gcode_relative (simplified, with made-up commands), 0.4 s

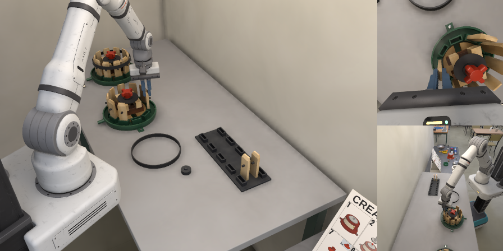R 579 192 101, 0 0 -100, -74 67 0, 8. Base. Camera -313 -759 896, 62 51 -60, 62 -78 -2

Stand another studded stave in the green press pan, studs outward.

G91 G1 X0.0 Y0.2 Z-2.6 A0.0 B-0.1 C-0.2 S23.5
